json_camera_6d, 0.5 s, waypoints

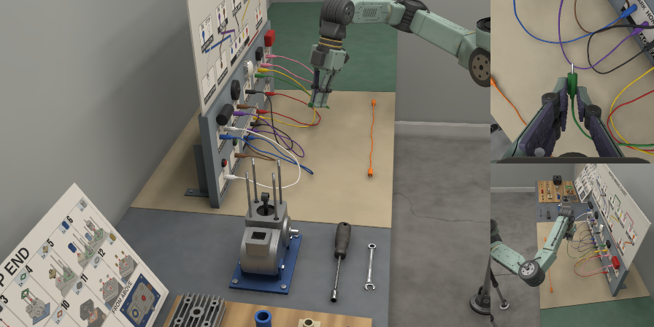R 202 -177 1552, -18 93 31, -65 -35 67, 11. Base. Camera 812, -8 -85 -52
{"arm": {"position": [0.202, -0.177, 1.552], "rotation": [-0.736, 0.076, -0.672, -0.652, -0.347, 0.675], "gripper": 0.011}, "base": [0.000, 0.000, 0.000]}

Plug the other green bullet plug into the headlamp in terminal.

{"arm": {"position": [0.163, -0.219, 1.573], "rotation": [-0.904, -0.326, -0.275, -0.075, -0.512, 0.856], "gripper": 0.000}, "base": [0.000, 0.000, 0.000]}
